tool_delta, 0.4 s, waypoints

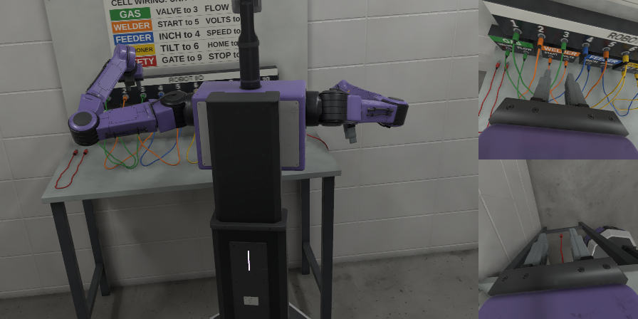R 421 808 1972, 18 98 2, 13 0 -99, 44. L -438 522 1919, -6 71 70, 100 0 9, 30. Base. Camera 1628, -2 41 91, 100 6 0

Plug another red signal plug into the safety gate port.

R477519587501454537500 L500500500 B500500500
